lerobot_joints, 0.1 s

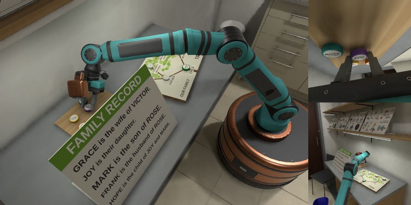R joints 0 38 58 39 72 -78, 1068 138 34, 22 60 -77, -93 36 0, 37. Base. Camera 782 695 763, 0 -61 -79, -100 3 -2
{"j1.pos": -0.3, "j2.pos": 38.1, "j3.pos": 58.3, "j4.pos": 39.0, "j5.pos": 71.5, "j6.pos": -77.6, "grip.pos": 33, "forward.pos": 0.0, "left.pos": 0.0, "turn_left.pos": 0.0}

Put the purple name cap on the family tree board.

{"j1.pos": 0.1, "j2.pos": 34.7, "j3.pos": 60.9, "j4.pos": 37.9, "j5.pos": 69.0, "j6.pos": -72.8, "grip.pos": 0, "forward.pos": 0.0, "left.pos": 0.0, "turn_left.pos": 0.0}
